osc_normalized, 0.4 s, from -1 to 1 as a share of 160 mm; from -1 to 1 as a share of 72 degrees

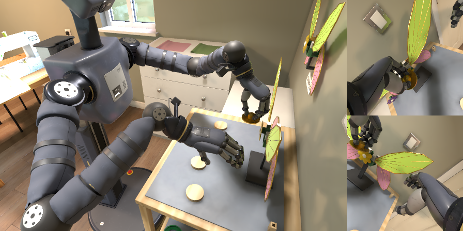R 553 -231 1064, 39 2 -92, 92 6 39, 70, tips 15 4 124, 21 89 125, 4 90 126, -13 90 122, -27 91 109. L 636 -11 1074, 1 0 -100, -89 46 -1, 15, tips 15 -31 124, 21 -61 126, 4 -60 125, -13 -55 122, -28 -57 109. Base. Camera 539 -622 1500, -24 77 -60, 96 27 -4

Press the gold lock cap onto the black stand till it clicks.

[0.000, 0.000, 0.000, 0.000, 0.000, 0.000, -0.47, 0.000, 0.000, 0.000, 0.000, 0.000, 0.000, 0.000, 0.000, 0.000, 0.000, 0.000, 0.000, 0.000, 0.000, 0.000, 0.370, -0.023, 0.074, 0.000, -0.003, 0.006, 1.00, 0.000, 0.000, 0.000, 0.000, 0.000, 0.000, 0.000, 0.000, 0.000, 0.000, 0.000, 0.000, 0.000, 0.000, 0.000, 0.000, 0.000, 0.000]
